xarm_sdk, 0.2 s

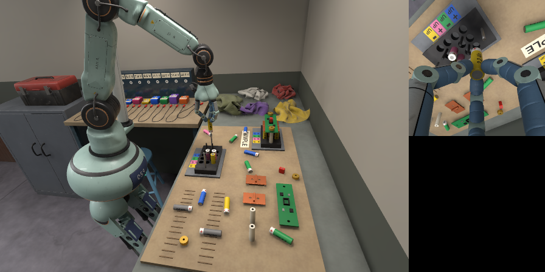R 379 114 1050, 1 2 -100, 92 38 2, 13, tips 0 -14 146, 13 7 146, -13 7 146. Base. Camera 570 -714 1455, -22 84 -50, 97 20 -9
arm.set_servo_cartesian([379.3, 113.5, 1050.1, 179.1, -0.7, 112.6])
arm.set_gripper_position(79)
arm.move_thumb(0.0, -13.8, 146.1)
arm.move_index(12.6, 7.1, 145.6)
arm.move_middle(-13.5, 7.5, 146.0)
base.move(0.0, 0.0, 0.0)

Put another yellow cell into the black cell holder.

arm.set_servo_cartesian([361.0, 53.0, 1040.1, 179.7, 0.0, 116.6])
arm.set_gripper_position(0)
arm.move_thumb(0.0, -5.0, 142.1)
arm.move_index(1.8, 1.2, 139.8)
arm.move_middle(-2.6, 0.8, 140.3)
